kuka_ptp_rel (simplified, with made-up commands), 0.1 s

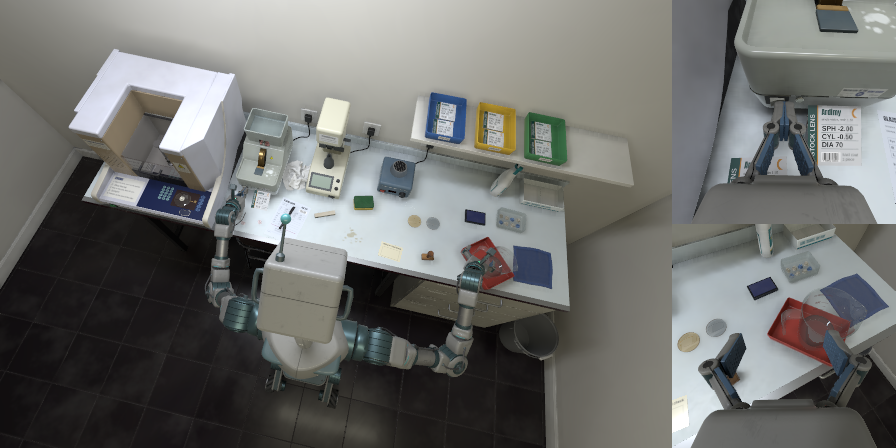R joints 3 60 29 115 -140 81 26, 474 -601 211, 73 -37 -57, -43 -90 4, 96. L joints 14 31 13 101 -143 58 -7, 598 458 53, 87 -1 -49, -1 -100 0, 0. Torso joints 381. Base. Camera -80 -56 1496, 39 4 -92, 22 -97 5

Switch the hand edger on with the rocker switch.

R: PTP_REL {A1 -0.09, A2 -0.06, A3 0.18, A4 0.08, A5 0.02, A6 0.04, A7 -0.06}
L: PTP_REL {A1 -1.91, A2 0.39, A3 1.32, A4 2.48, A5 0.53, A6 0.85, A7 0.59}
